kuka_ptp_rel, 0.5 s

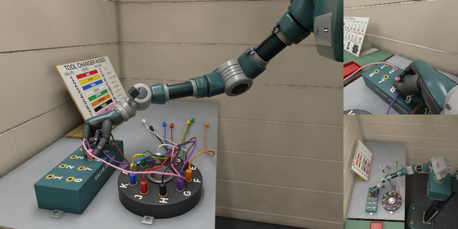R joints 40 17 -51 64 77 -31 -3, 629 80 87, -6 60 -80, 90 37 21, 0, tips 24 37 124, 16 58 127, 7 45 62, -10 43 55, -22 42 51. Torso joints 869. Base. Camera 223 578 404, 31 -90 -32, -95 -32 1

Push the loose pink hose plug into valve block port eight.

PTP_REL {A1 0.41, A2 4.03, A3 0.77, A4 6.55, A5 -2.00, A6 -2.26, A7 5.12}
GRIP(16.5)
SET_thumb({thumb_x -10.0, thumb_y -44.0, thumb_z 13.2})
SET_index({index_x -8.4, index_y 46.7, index_z 14.8})
SET_middle({middle_x -0.9, middle_y -0.5, middle_z 9.2})
SET_ring({ring_x 0.3, ring_y -3.4, ring_z 12.0})
SET_little({little_x -0.5, little_y -1.7, little_z 6.2})
